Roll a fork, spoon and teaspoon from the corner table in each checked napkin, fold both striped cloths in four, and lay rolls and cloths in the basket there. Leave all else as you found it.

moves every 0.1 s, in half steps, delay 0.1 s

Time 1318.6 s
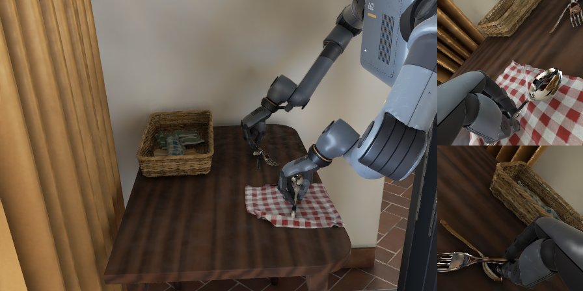C524 R526659603500600500401500486000t515540623i524549624m506545563r486543556e614563645 L547659515500600500594500465002t517462624i524444625m506443624r487449622e569583420

R517500508500518500500 L504500498500494500500
R519500506500516500500 L504500498500494500500
R519500506500516500500 L504500500500494500500
R519502506502518500500 L502500500500494500500
R519502506502518500500 L502500500500494500500
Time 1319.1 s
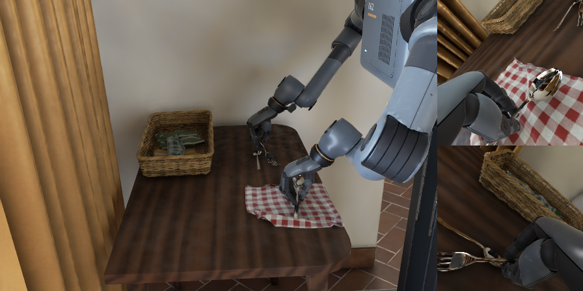C524 R530659605500600500400500503000t515540623i524549624m506545563r486543556e622565643 L548659515500600500595500470002t517462624i524444625m506443624r487449622e570584421

R519502504500516500500e517506494 L504500500500496500500
R519502504500516500500 L504498498500496500500
R519502504500516500500 L504498498500494500500
R520504502500518500500 L504500498500494500500
R520506502500518500500 L504500500500494500500
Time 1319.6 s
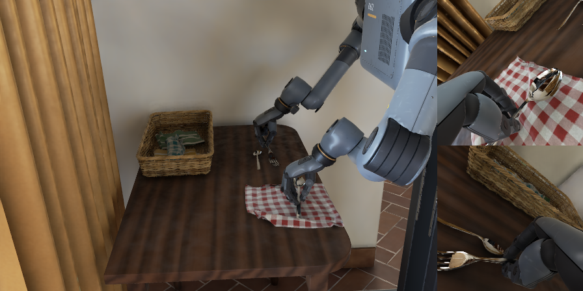C524 R535660606500600500402500519000t515540623i524549624m506545563r486543556e628568641 L548659514500600500597500475002t517462624i524444625m506443624r487449622e571585421

R518506502500516500500 L504500500500494500500
R514508500500512500500 L504500498500494500500e500500502
R508508499 L504500498500494500500
R502508500500504500500 L504500498500496500500
R502508500 L504500500500496500500
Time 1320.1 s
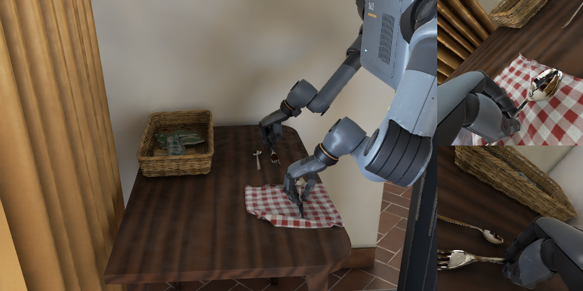C524 R540662606500600500405500531000t515540623i524549624m506545563r486543556e633571637 L550659514500600500598500481002t517462624i524444625m506443624r487449622e572586422

hold
R500502500
hold
hold
L500502500
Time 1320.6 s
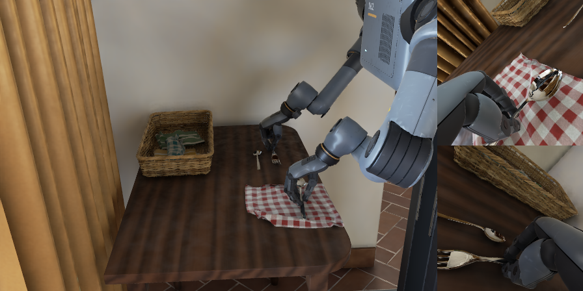C524 R540663606500600500405500532000t515540623i524549624m506545563r486543556e633572637 L550659514500600500598500482002t517462624i524444625m506443624r487449622e573587422

R500500500 L500506500
L502508500
R500502500 L502508500
L500508500
L500508500
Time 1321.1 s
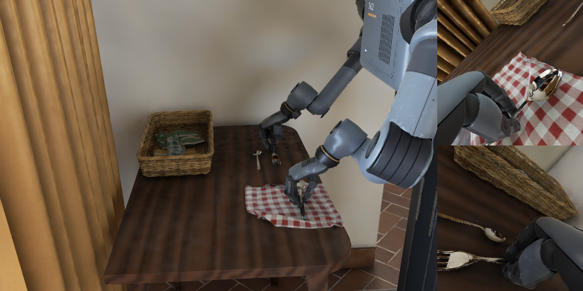C524 R540663606500600500405500532000t515540623i524549624m506545563r486543556e633573637 L550661514500600500598500482002t517462624i524444625m506443624r487449622e573588422

hold
hold
hold
Rt502505499i500495498 Lt501488496i499508497m500502499r500501499
Rt501500500i500499500 Lt501497498i500501499m500498500r499494500
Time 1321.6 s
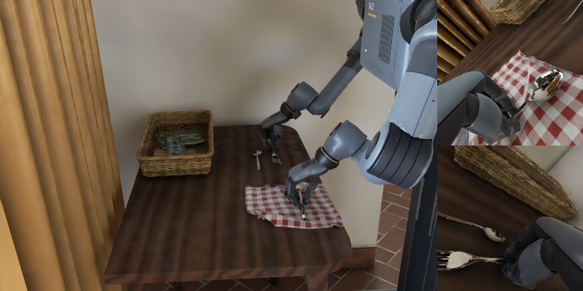C524 R540663606500600500405500532000t515540623i524549624m506545563r486543556e633573637 L550662514500600499598500482002t517463624i524444625m506443624r487449621e573588423

Rt500499500i500501500 Lt500506500i501493500m500493501r499488500
Rt500499500i500501500 Lt500509500i501491499m500492500r499490500
Rt500499500i500502500 Lt500510500i501491499m500494500r499491500
Rt500497500i500506500m500500502r500499502 Lt500505500i500496500
Rt501491500i501511500m500499506r500499505
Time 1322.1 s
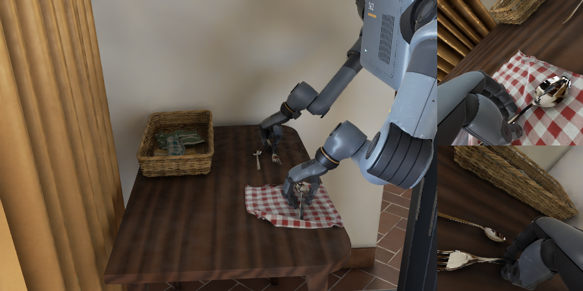C524 R540663606500600500405500532000t515537623i524552624m506545564r487542557e633573637 L550662514500600500598500482021t517472623i525434624m506434624r486436621e573588423

Ri501510500m500498507r500498507
Rt501494500m500499507r500498506 Lr500499500
Rt501498501i500503501m500500505r500499505
Rm500501504
hold
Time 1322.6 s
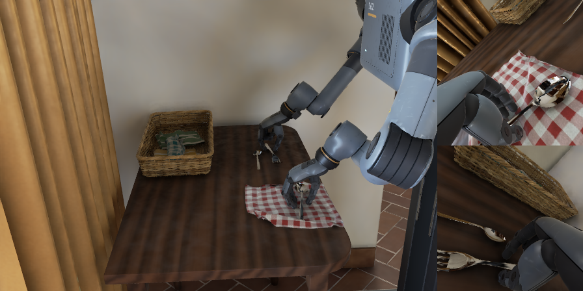C524 R540663606500600500405500532008t516529624i525563625m506543573r487540565e633573637 L550662514500600500598500482021t517472623i525434625m506434624r486434621e573588422

Rr500500501
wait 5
R501500492 L500486500t500504500i500496500m500496500r500496500
R500500484500498500500 L500474500
R500500480500496500500 L500472500
R502500482500496500500 L500476498e491490495
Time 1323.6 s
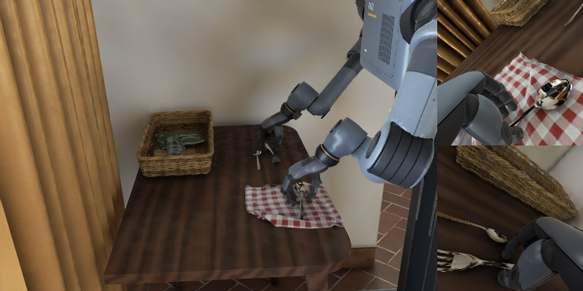C524 R540663605500600500405500532008t517529624i525563625m506544575r487540566e633573636 L550659514500600500598500482027t517475623i525432625m506431624r485431621e573587422

R502500486500496500500 L498480496500510500500
R501500488500496500500 L495484494500520500500
R500500486500496500500 L490484487500526500500
R501500488500496500500 L483484478500530500500
R501500490500496500500 L478486468502530500500
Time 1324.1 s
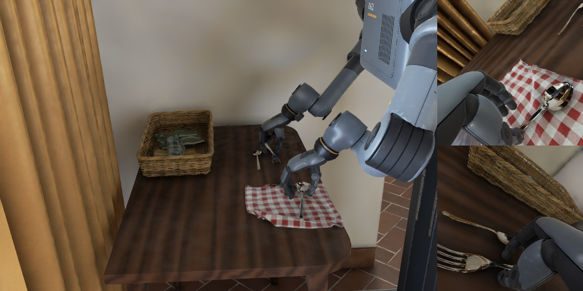C524 R540663600500600500404500528008t517529624i525563625m506544575r487540566e632575636 L549653512500600500595500470029t517476623i526431625m506430624r485430621e571581417

R499500490500496500500t500500499 L472488463502530500500
R499500492500496500500 L467488458500530500500
R499500494500496500500 L460488450500530498500e500424464
R502500496500496500500 L457492445500530498500e502424468
R502500498500496500500 L453492439500530500500e509432473
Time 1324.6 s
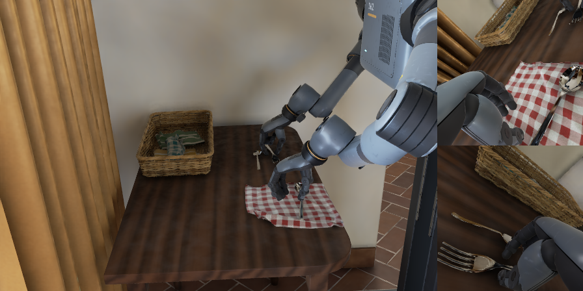C524 R540663598500600500403500524008t517529623i525563625m506544575r487540566e632575636 L541650502500600500582500443029t517476623i526431625m506430624r485430621e571563407

R500500498500496500500 L448494434500530500500e509434477
R500500498 L450494435502528500500e506442485
R500502500 L467498458502516500500
hold
Ri500501500 L500500500
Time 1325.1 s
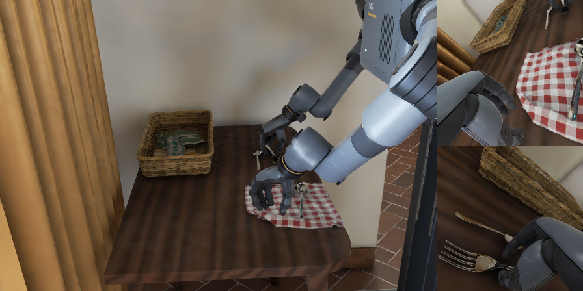C524 R540663598500600500402500522008t517529623i525563625m506544575r487540566e631575636 L529649486500600500566500425029t517476623i526430625m506430624r485430621e572548401

hold
hold
hold
R500500500t500504500i499495500
hold
Ri499494500
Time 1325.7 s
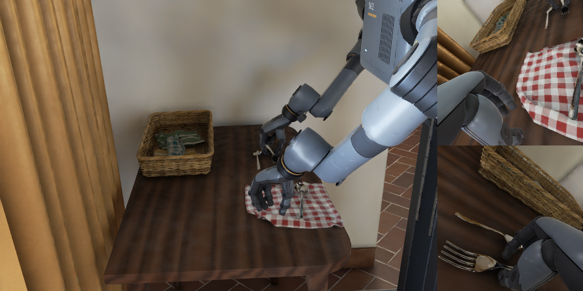C524 R540663598500600500402500522005t517531623i525561625m506544575r487540566e632575636 L529649486500600500566500425029t517476623i526430625m506430624r485430621e572548401

Rt500503501i499494500
R500500500t500503501i499494500
Rt500504500i499493499
Rt500507499
Rt500505499i499496499
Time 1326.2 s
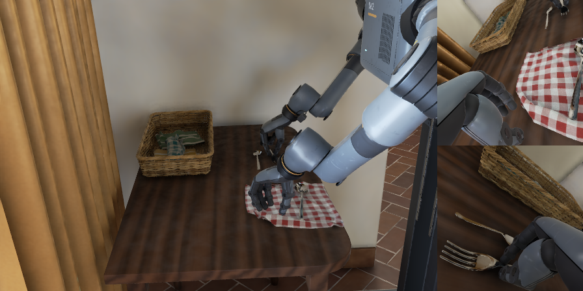C524 R540663598500600500402500522000t517535624i524553625m506544575r487540566e631575636 L529649486500600500566500425029t517476623i526430625m506430624r485430621e572548401

Rt501510497i499490496m500500498r500501498
Rt502515495i499484493m500500497r500500497
Rt503517494i499483492m500500497r500500497
Rm500500497r500500497
Ri499485493m500500497r500500497
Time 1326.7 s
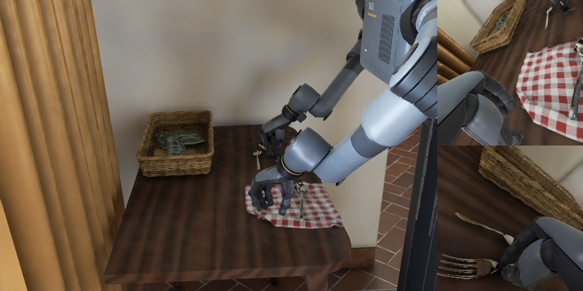C524 R540663598500600500402500522000t514537623i524551625m506544572r487540563e631575636 L529649486500600500566500425029t517476623i526430625m506430624r485430621e572548401

Rm500500497r500500497
hold
Rt506515494m500500497r500501497
hold
hold
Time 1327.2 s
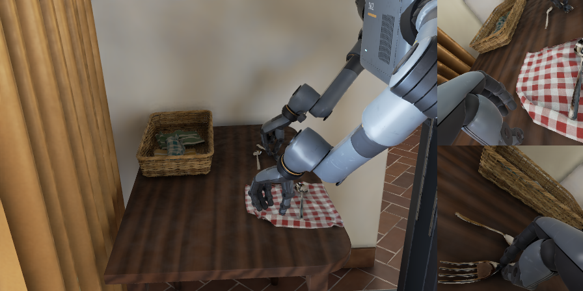C524 R540663598500600500402500522000t514537623i524551625m506544567r487541559e631575636 L529649486500600500566500425029t517476623i526430625m506430624r485430621e572548401

Rt507515495m500500497r500501498
hold
hold
R500492500e495490509
R500486500
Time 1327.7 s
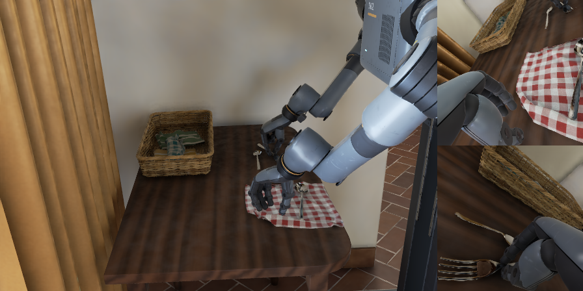C524 R540663598500600500402500522000t515537623i524551625m506544564r487542556e631575636 L529649486500600500566500425029t517476623i526430625m506430624r485430621e572548401

R500486498
R502488498
R504488496
R503488492
R503490488
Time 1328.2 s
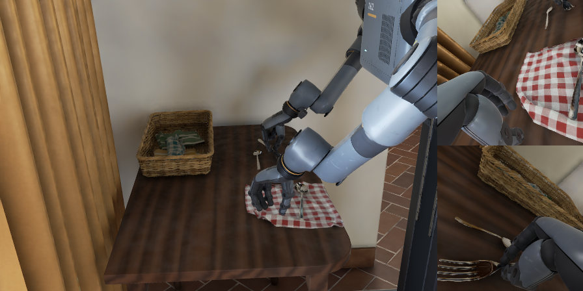C524 R541660597500600500402500522000t515537623i524551625m506544564r487542556e631572638 L529649486500600500566500425029t517476623i526430625m506430624r485430621e572548401

R502492486
hold
R502498498
hold
Rt508516495m500501500r500501500
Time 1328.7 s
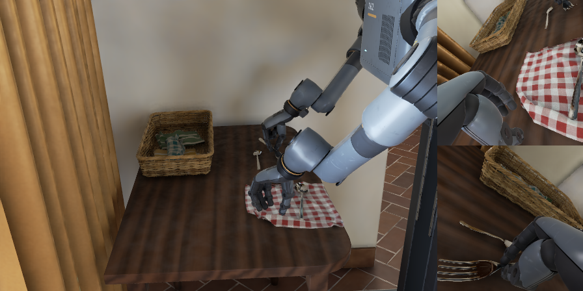C524 R541658595500600500402500522000t515537623i524551625m506544564r487542556e631572637 L529649486500600500566500425029t517476623i526430625m506430624r485430621e572548401

R500498496 L502500498500502500500
R505492473500504500500 L507498487500504500500
R510484447500508500500 L511494475500506500500
R511480434500512500500 L514494468500506500500
R511482434500512500500t500513495e499546470 L514496468500506500500
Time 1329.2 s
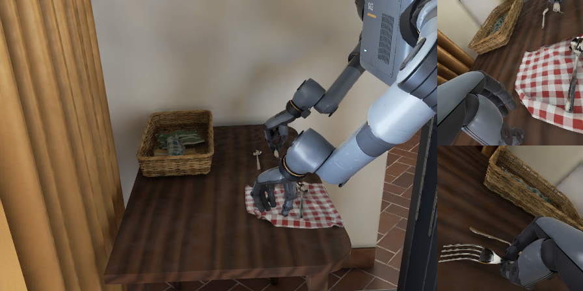C524 R543655585500600500404500528000t519541622i524547623m506545564r486543556e632579633 L531648482500600500563500422029t517476623i526430625m506430624r485430621e576545399

R511488434500510500500e494548466 L517496470500506500500
R511494434500510500500e495550460 L517496472500508500500
R510498432500508500500 L517496472500508498500
R512500428500508498500 L517496472500506498500
R512498426500508498500 L519498474500506500500
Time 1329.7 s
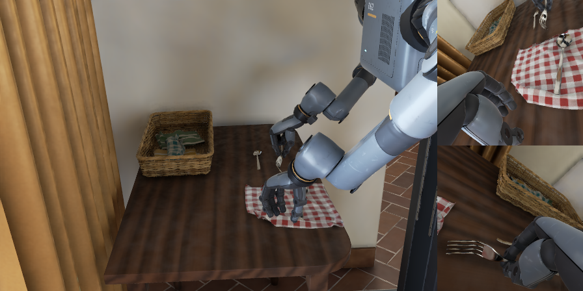C524 R545654569500600500406500535000t515542622i524547623m506545564r486543556e632590624 L535647474500600500558500419029t517476623i526430625m506430624r485430621e581541397

R512498426498508500500 L519498474500506500500
R512500426498508500500e488542445 L519498476500506500500
R512500426500508500500e483540444 L521498475500506500500
R512500428500508500500 L522500477500508500500
R510500430500508500500 L522500479500508498500
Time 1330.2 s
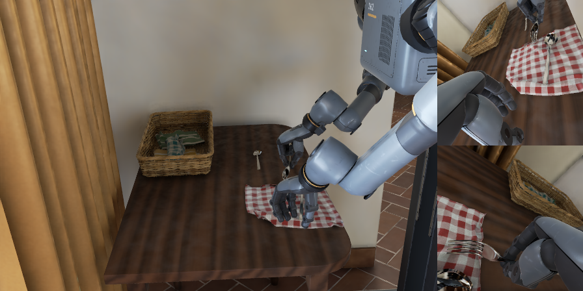C524 R548653548500600500410500543000t515542622i524547623m506545564r486543556e629602609 L540646467500600500553500415029t517476623i526430625m506430624r485430621e588537395

R510500432500506498500 L522500479500506500500
R509500435498506498500 L522500481500506500500
R509500441498508500500 L524500481500506500500
R508500445500508500500e486514451 L524500483500508500500
R506500451500506500500 L524502483500508500500
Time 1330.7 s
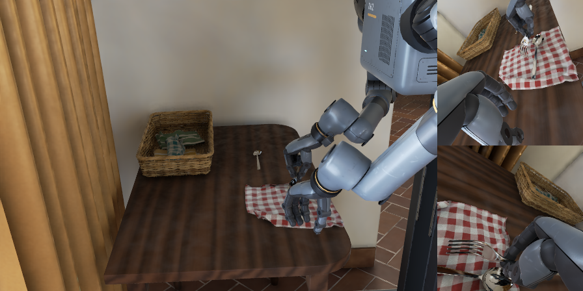C524 R551653531500600500413500549000t515542622i524547623m506545564r486543556e627609592 L546646462500600500548500412029t517476623i526430625m506430624r485430621e594535393

R505500455500504500500 L524502483502508500500
R505502459500504500500 L526502483502508498500
R506504461 L528502485500508498500
R504504463500502500500 L526504485500506500500
R504506465 L527504487500506500500
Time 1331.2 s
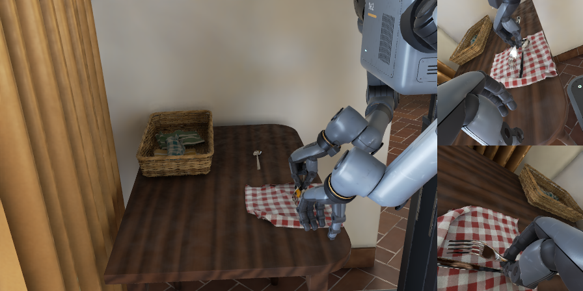C524 R552654519500600501415500552000t515542622i524547623m506545564r486543556e624612581 L553647457500600500541500409029t517476623i526430625m506430624r485430621e599532393

R505508469498502500500 L530506484500508500500
R503508471 L531506486500508500500
R503508473500502500500 L531506488500508500500
R501508478500502500500 L527506489500508500500
R501504488 L517504492
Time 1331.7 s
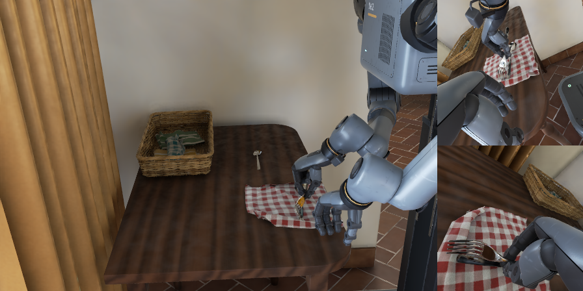C524 R553656510500600500416500554000t515542622i524547623m506545564r486543556e622612573 L562648454500600500534500406029t517476623i526430625m506430624r485430621e604531393

hold
hold
L500500502
hold
hold
R502496500500494500500
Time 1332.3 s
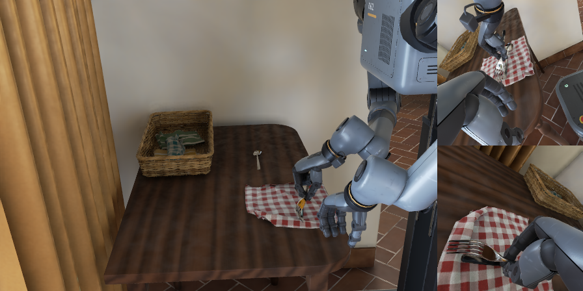C524 R553657509500600500416500554000t515542622i524547623m506545564r486543556e622612572 L563649453500600500533500405029t517476623i526430625m506430624r485430621e605530393

R502492500500488500500
R500492500500484500500e490502521
R500496500500484500500
R500500500500484500500
R500500500500484500500
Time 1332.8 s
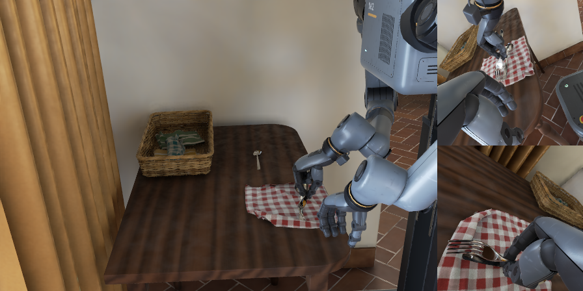C524 R553655509500600500411500545000t515542622i524547623m506545564r486543556e620612576 L563649453500600500533500405029t517476623i526430625m506430624r485430621e605530393

R500500500500484500500
R500500500500484500500
R500502500500486500500
R500502500500490500500
R500504500500494500500
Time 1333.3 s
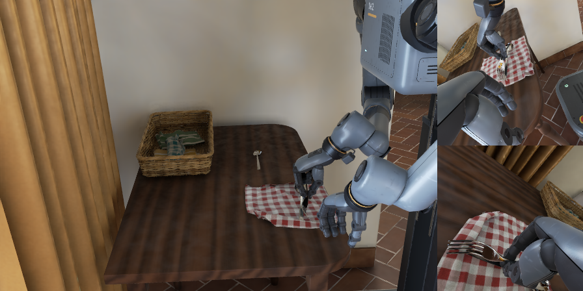C524 R554656509500600500405500531000t515542622i524547623m506545564r486543556e619612581 L563649453500600500533500405029t517476623i526430625m506430624r485430621e605530393

R500510500500496500500
R500514502
R500514502
hold
hold
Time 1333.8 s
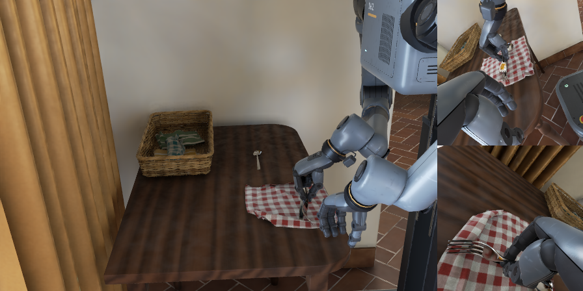C524 R553658509500600500404500528000t515542622i524547623m506545564r486543556e619612582 L563649453500600500533500405029t517476623i526430625m506430624r485430621e605530393

hold
R502504500494500499500
R504506500490500499500
R504508502490500499500
R504508502490502501500
